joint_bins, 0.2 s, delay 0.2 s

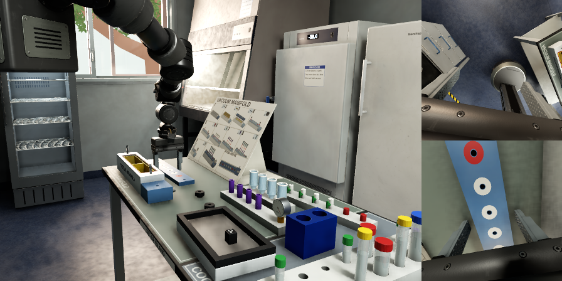R joints 68 9 -102 45 -64 -5 81, 597 -175 15, 0 0 -100, -72 69 0, 80. L joints -34 145 29 103 -60 37 144, 503 384 452, 0 0 -100, 0 -100 0, 110. Torso joints 863. Base. Camera -502 -669 362, 94 28 -20, 29 -96 0

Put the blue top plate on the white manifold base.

128 128 128 128 128 128 128 113 128 128 128 128 128 128 128 255 128 128 128 128
